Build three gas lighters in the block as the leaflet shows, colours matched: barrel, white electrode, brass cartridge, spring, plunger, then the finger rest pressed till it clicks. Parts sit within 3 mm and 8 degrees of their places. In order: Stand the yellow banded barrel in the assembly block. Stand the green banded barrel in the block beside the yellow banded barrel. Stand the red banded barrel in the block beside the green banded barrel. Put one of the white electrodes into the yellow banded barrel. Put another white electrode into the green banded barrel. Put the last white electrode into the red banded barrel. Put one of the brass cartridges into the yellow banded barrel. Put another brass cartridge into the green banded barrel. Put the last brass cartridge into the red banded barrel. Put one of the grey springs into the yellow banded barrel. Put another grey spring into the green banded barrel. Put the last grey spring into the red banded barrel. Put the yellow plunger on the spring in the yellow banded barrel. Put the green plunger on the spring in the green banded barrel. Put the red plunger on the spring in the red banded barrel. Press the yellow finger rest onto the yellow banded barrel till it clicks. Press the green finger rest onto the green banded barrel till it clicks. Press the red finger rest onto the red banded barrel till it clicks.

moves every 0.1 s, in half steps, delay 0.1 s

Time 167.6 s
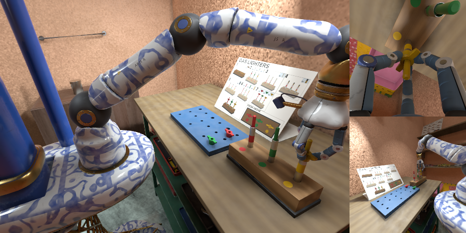C527 R574576340493600498591508541015t500482644i511511644m488506644e506507376

Ri466474464m537480464
hold
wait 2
R500500500500496500500
R500502500500492500500
R497504499502488499500
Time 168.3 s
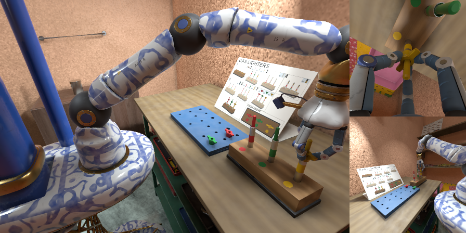C527 R574576340493600498591508542015t500482644i511511644m488507644e506507376

R497504499502486499500
R497504499502484499500
R499506498502484499500
R499504498502488499500
R500502500502492499500t500527484i471479475m530484474
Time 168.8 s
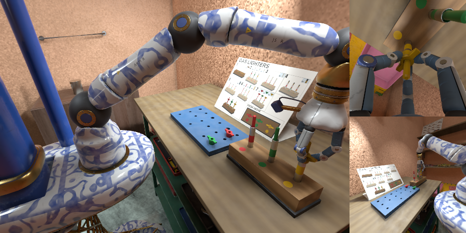C527 R574578340494600499584506553015t500482644i511511644m488507644e505506375

Rt500510496i489492494m512494494
R500502500t500499500i500500501m500500501
Rt500499500i501501500m499500500
Rt500499499i501501499m499501499
Rt500499499i501501499m499501499
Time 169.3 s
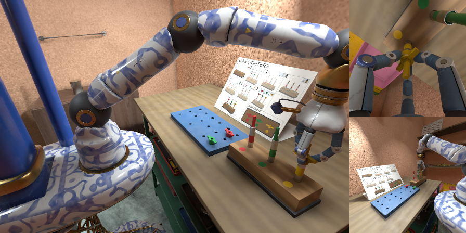C527 R574578340494600499582505556019t500480645i513512645m487507645e505505375

Rt500495500i506503500m494504501
Rt500488501i513505501m486508502
Ri512504502
R500496500t500494501i509502501m491505501
R500492500t500499501i504500501m497502501
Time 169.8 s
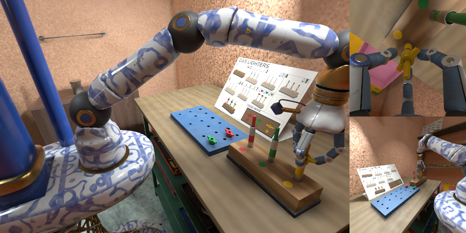C527 R574578340494600499583505556041t500470646i523516646m476514646e505506375

R500486500
R498480501
R498468501i501500500
R498454501e496492501
R491434504e488482503
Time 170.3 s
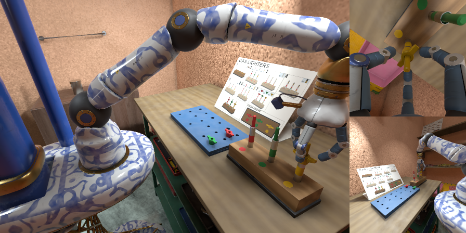C527 R574574340494600499583505556047t500469647i527516646m473516647e504504375

R475424514i500499500m501499500e473466510
R443450530500502500500
R416488543499506498500
R402518552499508498500
R404534553502508499500m499500500
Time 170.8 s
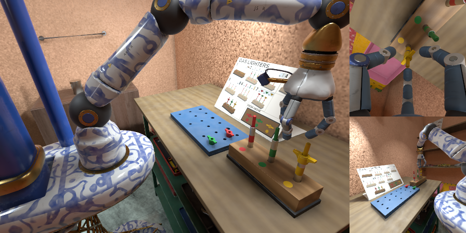C527 R561562347496600499584504554046t500469647i527515646m474515647e488488384

R412542560502508499500
R418542568500508500500e428460533
R427542579500508500500
R440542587500510500500
R453542593500510500500
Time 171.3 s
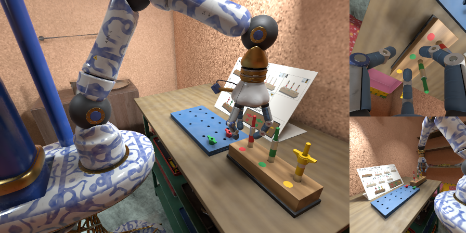C527 R541572362498600500587502548047t500469647i527515646m473515647e472478390

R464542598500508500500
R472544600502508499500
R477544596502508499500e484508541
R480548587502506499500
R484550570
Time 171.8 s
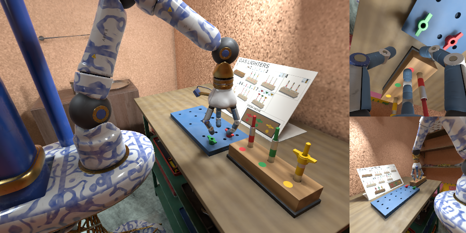C527 R531583388499600500591500541047t500469647i527515646m473515647e463477398

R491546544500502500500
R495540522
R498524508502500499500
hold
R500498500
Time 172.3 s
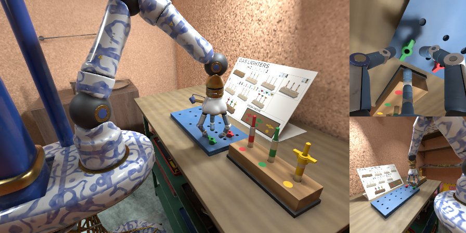C527 R529595399500600500592500539047t500469647i527515646m473515647e465481405

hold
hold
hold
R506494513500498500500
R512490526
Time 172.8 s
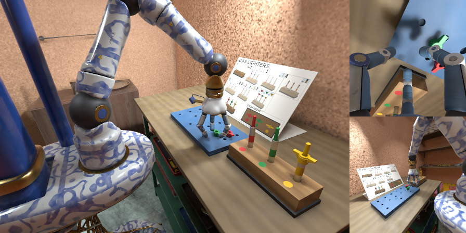C527 R529594399500600500592500540047t500469647i527515646m473515647e465481405

R521488539500496500500
R524492544500496500500
R519504536
R510514522
R504512509
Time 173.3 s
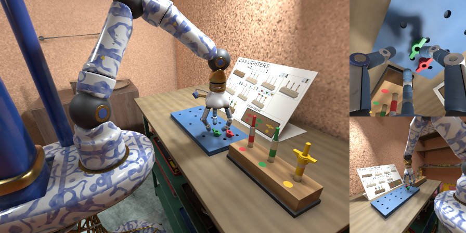C527 R533593408500600500591500542047t500469647i527515646m473515647e467484409

hold
hold
hold
R507512510500502500500i499500500m501500500
R513526520500504500500t500504499i495498499m505497499
R511534517t500502500i498500500m502499500
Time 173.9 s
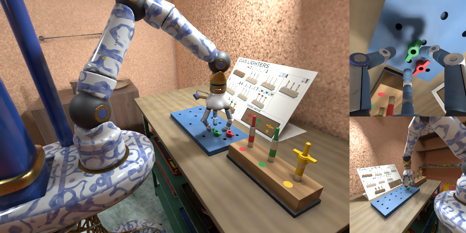C527 R534595410500600500591500541047t500469647i527515646m473515647e468485411

R503530505t500507500i495497500m505497500
R500520500t500511501i492495501m508496501
R500510500t500511500i491494500m510495500
Rt500511500i490494500m510495500
Rt500504498i495497497m505497497
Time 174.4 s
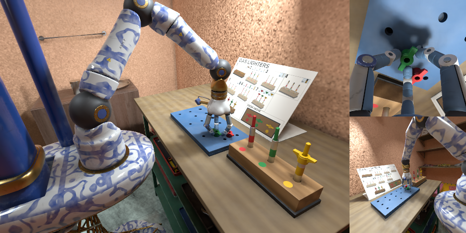C527 R536602413500600500591500540027t500480647i519511647m481511647e472489414

Rt500508495i490494494m509493494
Rt500513492i485490490m514489490
R500496500t500514493i488490492
R500492500t500514493m511491493
R500484500t500512495i492491495m508493496
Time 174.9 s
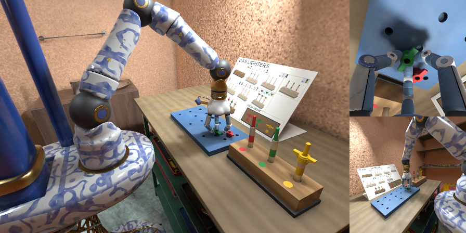C527 R536602412500600500592500540018t500481646i514510645m487508644e471489413

R500480500t500510496i494492497m505494498
R500478500i495492497e488494500
R500480500m505493497
R500488500i494491496
hold
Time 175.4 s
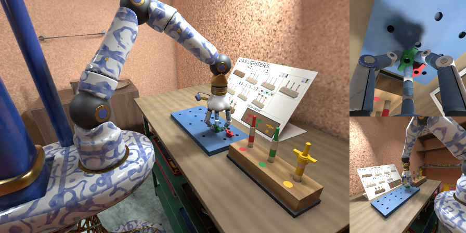C527 R536597413500600500592500540019t500481646i514509645m487509645e469487413

hold
R500488481
R501476461t500512495i495491497
R503462438499500503500
R505450423
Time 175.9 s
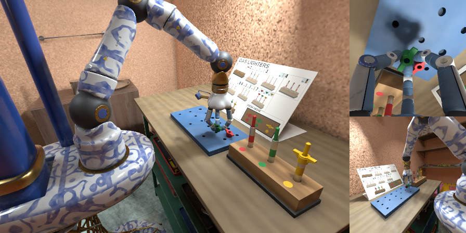C527 R536594409500600500591500540019t500481646i514509645m487508645e469485410

R510442412499498503500t500513494i494490495m505493496
R514440407499498503500t500515493i493489494m506491495
R522438409t500516492i491488493m508490494e507490467
R527438413499498503500i491487493
R538436420498498504500t500515493
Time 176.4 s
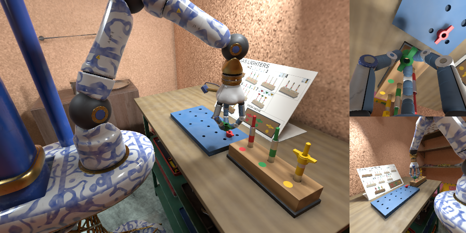C527 R539579386498600500591502541018t500481646i514508645m487508645e469480399

R551436421
R563440432499498503500
R575444444499498503500m506490495
R580454450
R576470455
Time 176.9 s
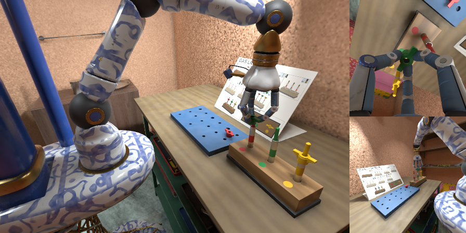C527 R553562367495600500590505543018t500481646i514508645m487507645e480484392

R556496468500500500500
R534516483t500516492i492487493m506491496
R516516495
Rt500512495i497491497m500494499
hold
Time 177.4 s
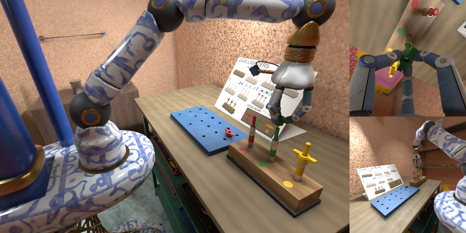C527 R566561359494600499590506542018t500480646i514508645m487507645e493493387

R500500500t500512494
Rt500514493m501493498
R502506499501502502500
R503514501501504504500
R503522501
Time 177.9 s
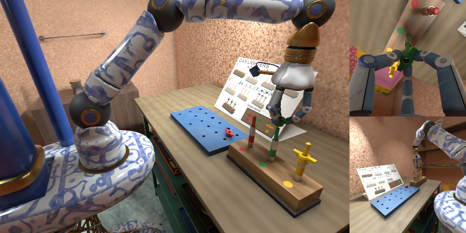C527 R566561359494600500591506542019t500480646i514508645m486508645e493493387

R501526502501502502500
R500528500e507510510
R500528500
R498528501
R500524500
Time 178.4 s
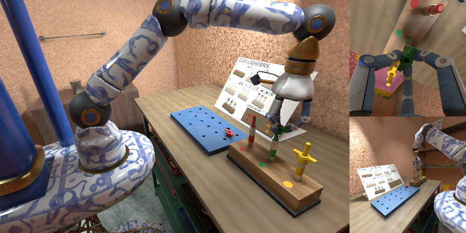C527 R566568359492600500591507540019t500480646i514508645m486508645e495496388

R500518500
R500512500
R499510498
R499508498
R500508500
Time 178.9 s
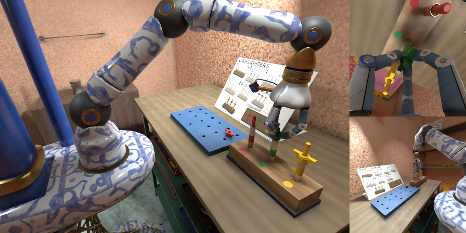C527 R566573359492600500591507540019t500480646i514508645m486508645e496497389

R500508500
R500506500
hold
hold
R500500500
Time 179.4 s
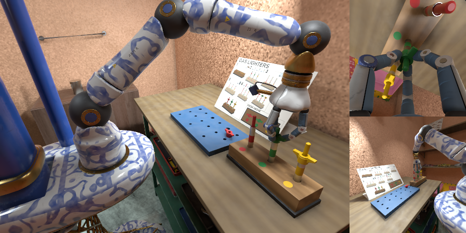C527 R566575359492600500591507540019t500480646i514508645m486508645e496497389

R500506500t500521489i488486491m510488493
R500514500t500529481i478480481m521482483
R500518500t500531480i476479479m523481482
R500520500m521482482
R500520500t500531480m521482483
